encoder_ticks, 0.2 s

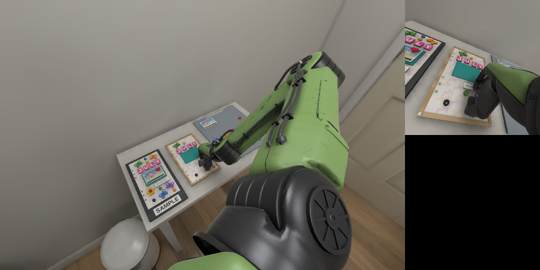R joints -58 98 128 -50 129, 343 -370 6, 5 14 -99, 85 -52 -3, 12, tips 18 28 107, 18 66 108, 6 43 74, -10 40 66. Torso joints 680. Base. Head -51 48. Camera 99 -62 625, 42 -52 -75, -78 -63 0
1394,3163,3508,1477,3514,12,18,28,107,18,66,108,6,43,74,-10,40,66,680,0,0,2048,1466,2596

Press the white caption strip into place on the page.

1391,3164,3501,1491,3513,12,18,28,107,18,66,108,6,43,74,-10,41,66,679,0,0,2048,1467,2596
